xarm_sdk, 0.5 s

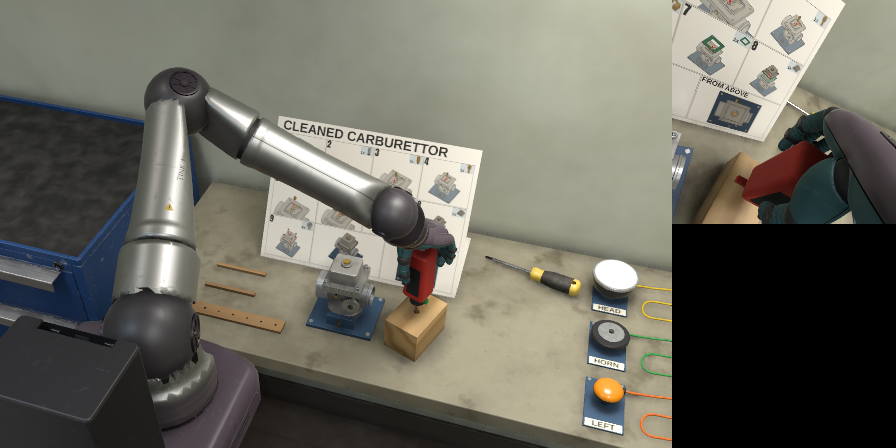R 503 -246 179, 0 0 -100, 94 -35 0, 56, tips 15 13 124, 21 83 125, 4 85 125, -12 84 122, -28 86 109. Base. Camera -445 -399 1097, 72 23 -65, 30 -95 0
arm.set_servo_cartesian([503.2, -245.7, 178.6, 180.0, 0.0, 69.5])
arm.set_gripper_position(498)
arm.move_thumb(15.1, 13.1, 124.3)
arm.move_index(20.7, 83.1, 125.3)
arm.move_middle(4.0, 85.5, 124.8)
arm.move_ring(-12.1, 83.6, 121.8)
arm.move_little(-27.5, 85.8, 109.3)
base.move(0.0, 0.0, 0.0)

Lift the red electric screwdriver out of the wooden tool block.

arm.set_servo_cartesian([503.4, -245.1, 172.5, 179.9, 0.0, 69.5])
arm.set_gripper_position(509)
arm.move_thumb(15.2, 10.4, 124.3)
arm.move_index(21.2, 82.9, 125.5)
arm.move_middle(4.0, 82.3, 125.1)
arm.move_ring(-12.1, 83.1, 121.8)
arm.move_little(-27.5, 86.4, 109.4)
base.move(0.1, 0.0, 0.0)
